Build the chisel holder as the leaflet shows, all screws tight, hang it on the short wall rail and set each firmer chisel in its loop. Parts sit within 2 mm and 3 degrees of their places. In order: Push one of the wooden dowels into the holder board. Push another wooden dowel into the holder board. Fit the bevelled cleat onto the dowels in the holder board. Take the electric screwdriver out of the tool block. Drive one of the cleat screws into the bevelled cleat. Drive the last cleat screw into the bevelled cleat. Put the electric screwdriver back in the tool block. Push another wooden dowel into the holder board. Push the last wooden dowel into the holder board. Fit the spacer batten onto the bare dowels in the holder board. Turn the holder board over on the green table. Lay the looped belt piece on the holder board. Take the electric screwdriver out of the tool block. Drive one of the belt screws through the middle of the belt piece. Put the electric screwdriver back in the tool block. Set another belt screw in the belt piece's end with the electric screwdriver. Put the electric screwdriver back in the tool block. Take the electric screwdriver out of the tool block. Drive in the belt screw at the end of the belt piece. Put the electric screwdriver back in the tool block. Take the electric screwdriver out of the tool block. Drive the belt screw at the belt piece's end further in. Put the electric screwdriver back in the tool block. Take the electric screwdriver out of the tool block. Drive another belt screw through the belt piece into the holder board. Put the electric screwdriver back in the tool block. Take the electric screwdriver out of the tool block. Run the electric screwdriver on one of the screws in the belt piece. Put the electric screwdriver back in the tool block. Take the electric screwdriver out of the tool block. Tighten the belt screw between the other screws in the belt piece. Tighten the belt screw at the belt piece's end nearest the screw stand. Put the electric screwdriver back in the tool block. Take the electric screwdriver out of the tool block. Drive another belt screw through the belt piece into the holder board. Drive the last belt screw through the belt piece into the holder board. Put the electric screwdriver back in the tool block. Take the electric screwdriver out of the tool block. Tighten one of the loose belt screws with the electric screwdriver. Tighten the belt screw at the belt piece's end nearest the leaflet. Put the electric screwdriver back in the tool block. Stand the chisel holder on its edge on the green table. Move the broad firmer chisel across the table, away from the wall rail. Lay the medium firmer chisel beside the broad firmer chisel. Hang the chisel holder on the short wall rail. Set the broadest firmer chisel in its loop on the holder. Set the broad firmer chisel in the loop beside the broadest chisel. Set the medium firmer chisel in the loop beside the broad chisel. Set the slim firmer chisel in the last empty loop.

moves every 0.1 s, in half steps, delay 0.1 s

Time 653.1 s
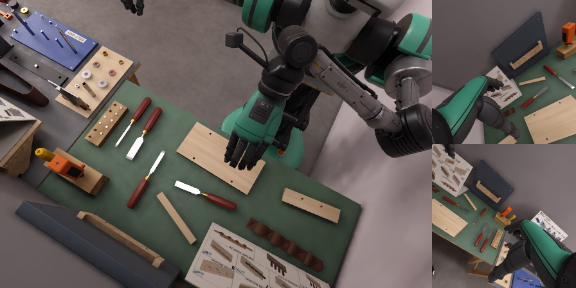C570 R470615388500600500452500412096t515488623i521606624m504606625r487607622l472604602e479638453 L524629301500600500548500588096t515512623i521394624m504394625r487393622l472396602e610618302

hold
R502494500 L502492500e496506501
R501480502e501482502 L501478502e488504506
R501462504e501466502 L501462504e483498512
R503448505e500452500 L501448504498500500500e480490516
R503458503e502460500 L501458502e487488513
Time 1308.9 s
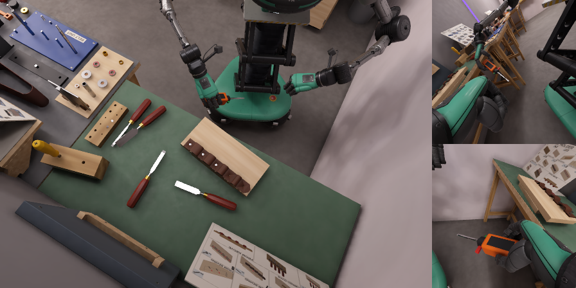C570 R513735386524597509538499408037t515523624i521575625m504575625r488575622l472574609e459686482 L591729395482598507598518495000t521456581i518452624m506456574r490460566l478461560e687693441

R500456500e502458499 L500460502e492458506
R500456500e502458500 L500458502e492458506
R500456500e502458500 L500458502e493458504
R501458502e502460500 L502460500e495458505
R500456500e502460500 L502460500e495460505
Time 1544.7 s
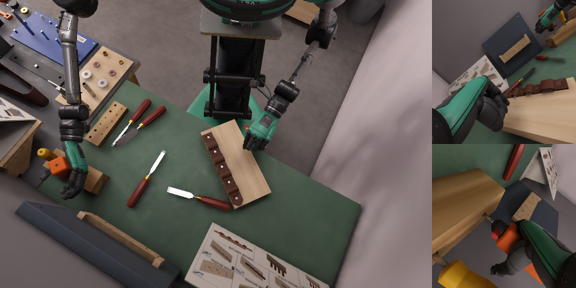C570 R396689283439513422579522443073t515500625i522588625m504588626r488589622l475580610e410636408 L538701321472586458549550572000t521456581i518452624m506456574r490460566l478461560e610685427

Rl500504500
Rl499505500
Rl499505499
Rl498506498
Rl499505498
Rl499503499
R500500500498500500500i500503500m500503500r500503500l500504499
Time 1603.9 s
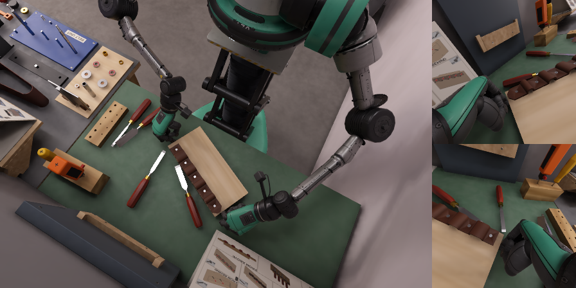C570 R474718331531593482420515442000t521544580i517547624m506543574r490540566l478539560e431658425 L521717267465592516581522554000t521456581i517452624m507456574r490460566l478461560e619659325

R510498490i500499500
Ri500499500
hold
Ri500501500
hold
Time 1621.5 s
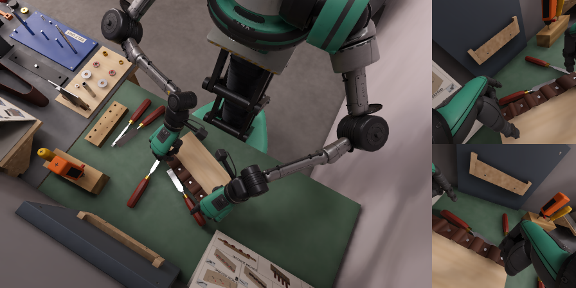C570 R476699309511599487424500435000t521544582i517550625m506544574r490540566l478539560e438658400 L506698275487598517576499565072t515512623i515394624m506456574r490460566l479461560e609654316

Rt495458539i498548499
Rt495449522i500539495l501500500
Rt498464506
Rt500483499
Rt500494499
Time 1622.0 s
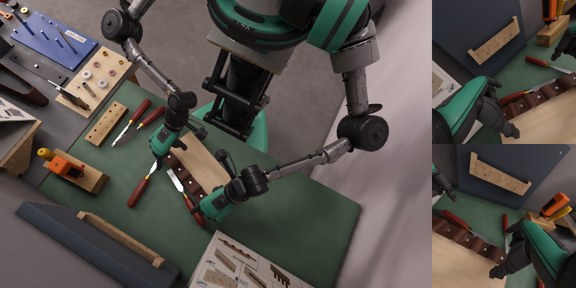C570 R476699309511599487424500435066t515492624i515602625m506544574r490540566l478539560e438658400 L506698275487598516576499565072t515512623i515394624m506456574r490460566l479461560e609654316

Rt500497499
Rt500508501i500494501 Lt500489502i500505502
Rt500515501i500488501 Lt500485501i500511502
Rt500514498i500490500 Lt500484497i500513501
Rt500511493i500495498 Lt500488491i500512496
Rt500511486i500494490 Lt501488484i500511490
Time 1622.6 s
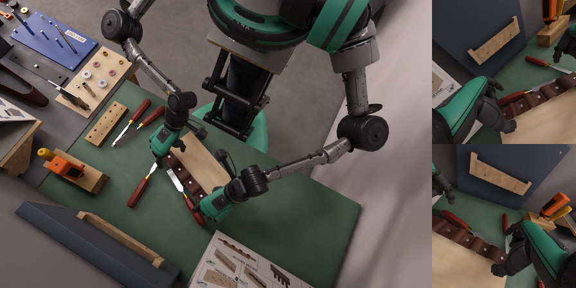C570 R476699309511599487424500435048t516504623i515590626m506544574r490540566l478539560e438658400 L506698275487598517576499565048t515495622i515408625m506456574r490460566l479461560e609654316

Rt500510485i500489482 Li501512483
Rt500505491i501491484 Li500505492
Rt500503495i500497492 Lt499498497i500503493
Rt500502499i500500501 Lt500498500i500501501
Rt500506498i500496501m500500498r500501498l500501498 Lt500494499i500506499m500500497r500500498l500500498
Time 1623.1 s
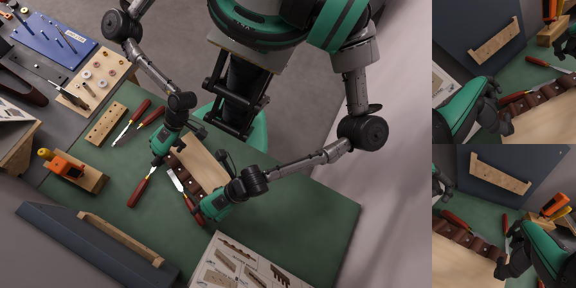C570 R476699309511599487424500435030t516516607i516578608m506544574r490540566l478539560e438658400 L506698275487598517576499565031t516484607i516421610m506456574r490460566l479461560e609654316

Rt500500499i500499499m500500501r500501500l501500500 Lt500499500i500501500m499500500r499500500l500500499
Rt500498500m500500501 Lt500497499i500503498m500500499r500500499l500500499
Rm500500501r500500501 Lt500503500i500498498m500500502r500500501l500500501
Li500498498m500500501
hold
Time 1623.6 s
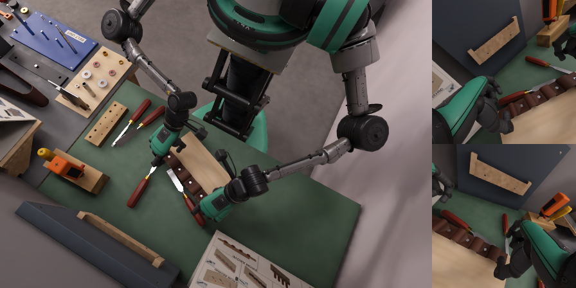C570 R476699309511599487424500435030t516516607i516578608m506543575r490540566l479539560e438658400 L506698275487598516576499565027t516482607i516424608m506456574r490460566l478461559e609654316

Lt500502501i500498501
Lt502505508i499493510
Lt502514515i498483516
Lt499522514i500479513
Lt499521507i501485505
Lt499513501i501491500
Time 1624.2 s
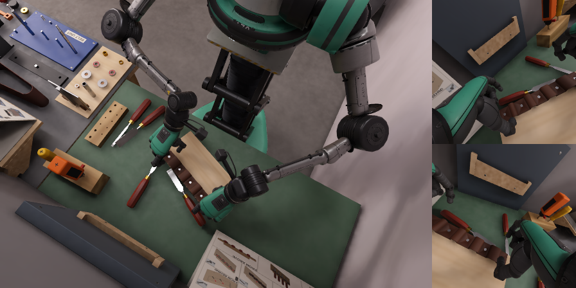C570 R476699309511599487424500435030t516516607i516578608m506543575r490540566l479539560e438658400 L506698275487598517576499565054t517498622i514403624m506456574r490460566l478461559e609654316

Lt499506499
hold
hold
Rt500500501i500501502
Rt501496508i499507510
Rt503487515i499517516
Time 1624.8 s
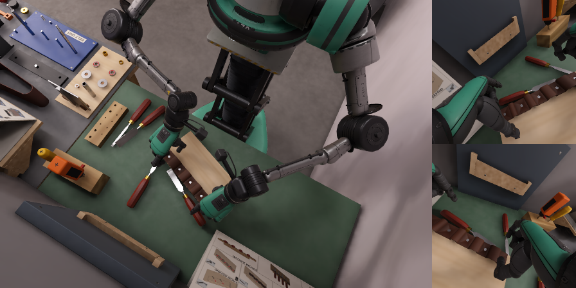C570 R476699309511599487424500435030t516516607i516578608m506543575r490540566l479539560e438658400 L506698275487598516576499565072t515512623i515394624m506456574r490460566l478461559e609654316

Rt498478514i500521512
Rt499478507i501515505
Ri501508501
Rt499495500i500504500
Rt499498500
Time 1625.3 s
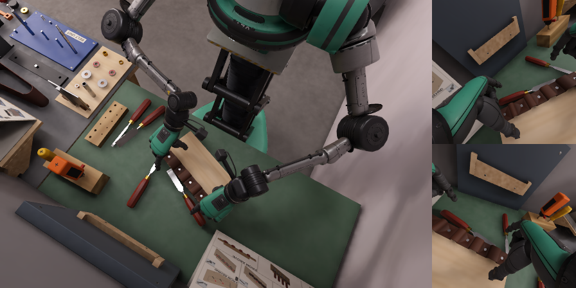C570 R476699309511599487424500435068t516490623i515603624m506543575r490540566l479539560e438658400 L506698275487598516576499565072t515512623i515394624m506456574r490460566l478461559e609654316

Ri500501500
R500510502t500509501i500495501 L500510500t500489502i500505502
R500530502t500514501i500490501 L500530500t500484502i500511502
R501542502t500514501i500488501 L500542502t500485501i500511501
R501538502t500512500i500487500 L500538502t500489500i500512500
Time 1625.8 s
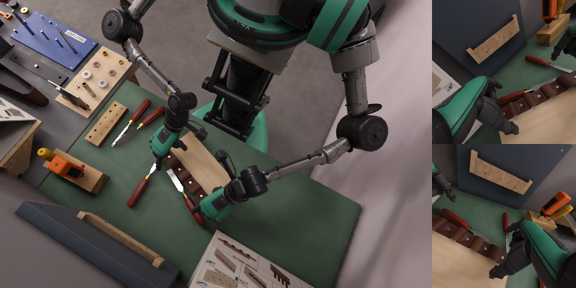C570 R476702309511599487424500435059t515497624i515599625m506543575r490540566l479539560e438658401 L506701275487598517576499565059t515503625i515400625m506456574r490460566l478461559e609655316

R502530500t500512500i500487500 L502532500t500490500i500511500
R500526500t500506500i500489500e500502502 L502528500t500494500i500512500
R500520500t500505500i500494500 L500522500t500495500i500504500
R498510501t500503500i500497500 Li500504500
Rt501515498i501487498m500500497r500500498l500501498 Lt500498500i500503500
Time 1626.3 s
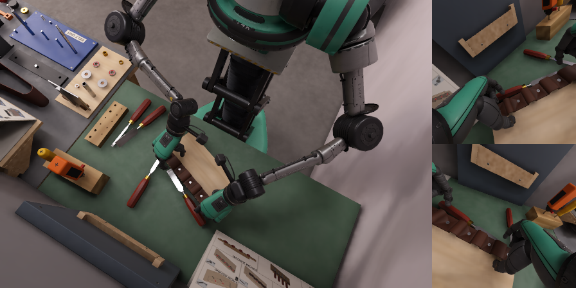C570 R476710309511599487424500435036t515511625i515581625m506544575r490540566l479539560e439660401 L506710275487598517576499565036t515488625i515418626m506456574r490460566l478461559e608657318

Rt500501500i500499500m500500499r500499500l500501500 Lt500494499i501509499m500500499r500500499l501500499
Rm500500501r500500501l500500501 Lt500500499i500501500m501500500r499500500l501500500
Ri499506501r500500501 Lt500501500m500500501r500500501
Rm500500501 Lm500500501r500500501
hold
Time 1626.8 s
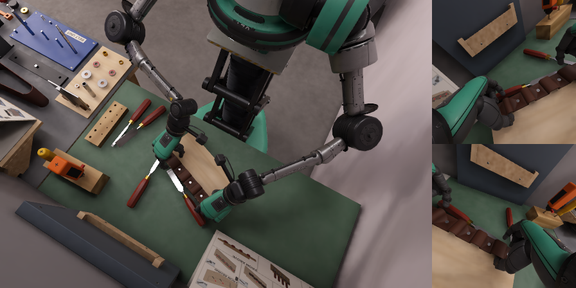C570 R476710309511599487424500435031t515515625i515579625m506543574r490540566l479539560e439660402 L506710275487598516576499565032t515486624i515422625m507456574r490460566l479461559e608657318

Lt500499500
R500502500 L502504500500500502500
R500508500498500500500 L502508499498500501500
R500512498 L502514499497500503500
R498514500498500501500 L502514499497500503500
R498512500 L502514499
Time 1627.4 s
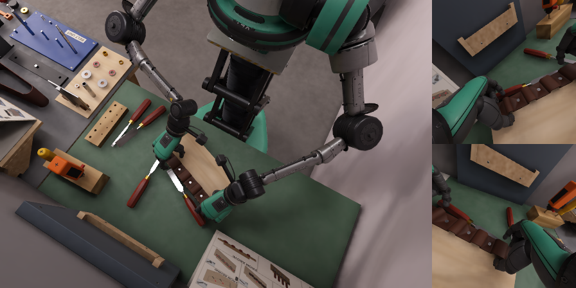C570 R476712309511598487424500435032t515514625i515579625m506543575r490540566l479539560e439661402 L506712275485598515576501565032t515486624i515421626m506456575r490460566l479461559e609658319

R500512500 L500514498
R500510500 L500512500
R500508500 Lr500500499
hold
hold
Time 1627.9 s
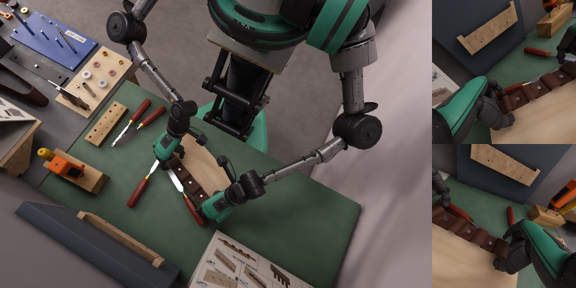C570 R476713309511598486424499435033t515514624i515579625m506543575r490540566l478539560e440661402 L506713275485598515576502565032t515486624i515421626m506456575r490460567l479461560e608659319

Rt500504500i500497500 Lt500498500i500503500
Rt500506500i500495500 Lt500495500i500505500
Ri500495500 Li500505500
Rt500504500i500495500 Lt500496501i500505500
Rt500504500i500495500 Lt500497501i500506500
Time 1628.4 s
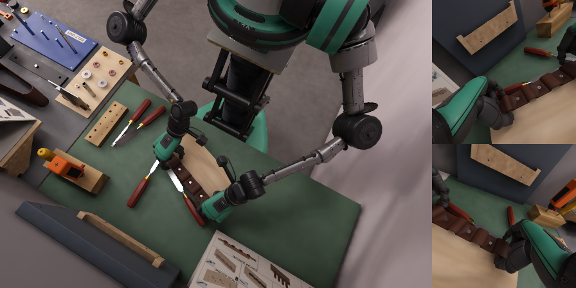C570 R476713309511598486424499435026t515518624i515575626m506543574r490540566l478539560e440662402 L506713275485598515576502565027t515482624i515425626m506456575r490460566l479461560e608659319

Ri500495500 Lt500496500i500506500
Rt500504500i500494500 Lt500495500i500506500
Ri500494499 Lt499495500i499507500
Rt500504500i500493499 Lt499496500i500508499
Rt499504500i500493499 Lt499495500i500510499
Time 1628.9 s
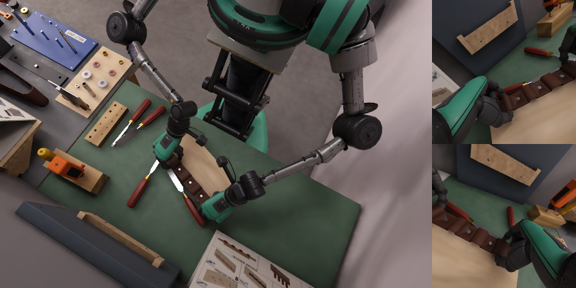C570 R476714309511598486424499435019t516523624i515569626m506544575r490540566l478539560e440662402 L506713274485598515576502565019t516477625i515430626m507456575r490460566l479461560e608659319

Rt499499500i500494500 Lt500495500i501510499
Ri500493500 Lt499495500i500504499
Ri501492499 Lt500488497i502516495m500500498r500500499l500500499
Ri501490499 Lt502476492i505528490m500500497r500500497l500500497
Rt500505500i501491498l500500499 Lt503468487i507535484m499500497
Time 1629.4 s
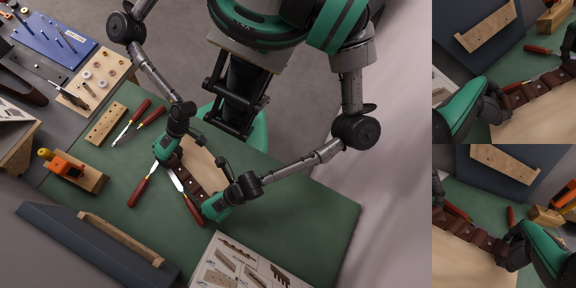C570 R475714309511598487424500435018t515522624i515565627m506544575r490540566l478539560e440661402 L507714275488598516576499565012t515473625i515435626m507456574r490460566l479461559e607658318

Rt501518496i503480493m500500497r500500497l500500498 Lt503472490i504531487m499500497r500500497l501499497
Rt502530492i505471487l501500497 L498504500497500512500t502470489i502532485m500500497r500500497
Rt503533489i506468484m500500497r500500497l501501497 Lm500500497r500500497l501499498
Rt502533489m500500497r500500497 Lt502471490i505526489m499500497r500500497l500500498
Ri504476489r500500497l501501498 Lt503466488i505525489m499500497r500500497l500500498
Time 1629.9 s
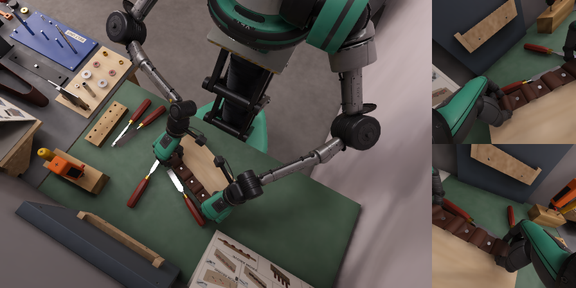C570 R476713310513598488424502435013t516522624i517554623m507545573r490540563l478539557e440661402 L507713274491598515575497566009t516474624i516444623m507456570r491460561l479460555e607658318

Rt502531491i504480492m499500497r500500497l501501498 Li504522490m499500497l500499498
R497516493486500515500m499500497r500500497l500501498 L498522501495502519500m499500497r499499498l500499498
R499510496481502520500t502532491i503482492r500500497l500500498 L501516504490502524500m499500497l500499498
R502506500476502525500m500500497l500500498 L504512507487502528500m499500497
R502506500473502529500i503484493r500501498l500501498 L504512509487502530500r500498499
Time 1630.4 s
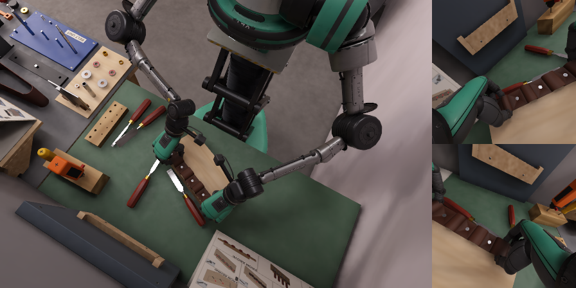C570 R477711310515598491425506434009t517523622i518548619m506547570r490540559l478541554e439660401 L507710274490599513575499566007t516474624i518448621m507455565r490460557l477459552e608657318

R500506498473502529500i503483494m500500497l501501498 L506512510486504532500
R500508500473504527500 L506512512486504532500
R499512498476504525500m500500498r499501499l501500499 L502518509492504527500r499499499
Rm500499498l500500499 L499524506
R494524492484502515500r499502499
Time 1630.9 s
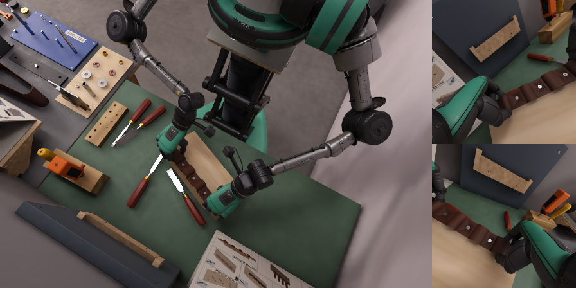C570 R479706312504598482425491434008t518526622i518549619m507549567r491541557l478542551e440661402 L509706276479598504574514565006t515472624i518448621m507455563r490458556l477459551e615657321

R492524492
hold
Rm499499499r500501500
Rt501530491
hold
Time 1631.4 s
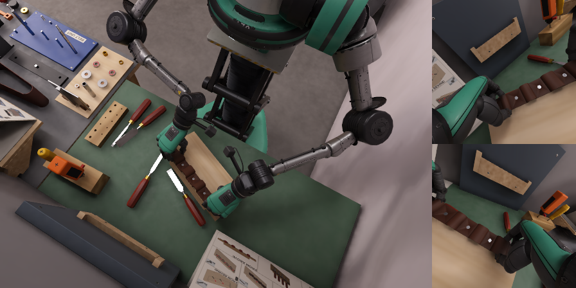C570 R479706312503598481425490434008t518526622i518549619m507548567r490543556l477542551e440661402 L508706276477597504574514566005t515471624i518447621m507455563r490457556l477459551e616657321

Ri503482493m500499498
hold
Ri503481493
hold
Rm500498499
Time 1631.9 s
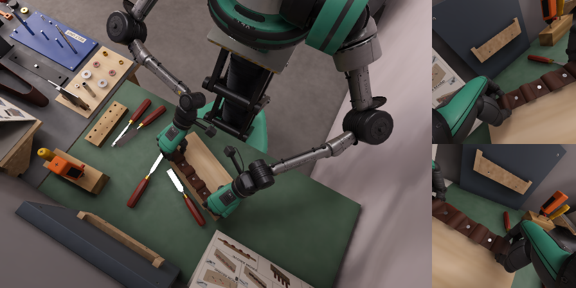C570 R479706312503598482425490434007t518526623i518549619m507547565r490543556l477542551e440661402 L509706276477597504574514566005t514471624i518446621m507455563r490457556l477459551e616657321

Rt501530490
Ri503481493
Rm499499498
hold
Rt501531490
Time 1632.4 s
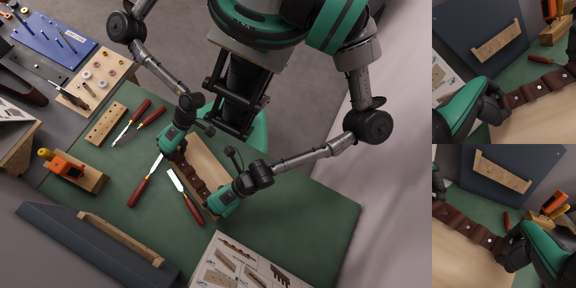C570 R479706312504598482425491435007t518525623i518548619m507546565r490543556l477542551e440661402 L508706276477597504574515566005t514471624i518446621m507455563r490457556l477459551e616657322

Rm500499498
hold
hold
hold
Rt501532490
